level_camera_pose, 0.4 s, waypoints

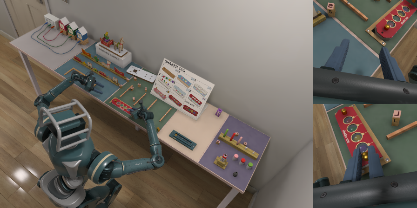R -56 1471 1138, -52 55 65, 78 0 62, 13. L -292 1444 1292, 82 58 -2, -3 0 -100, 55. Base. Camera 1518, 6 77 63, 100 -8 0
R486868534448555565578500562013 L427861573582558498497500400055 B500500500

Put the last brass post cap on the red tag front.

R485870536448555566578500562000
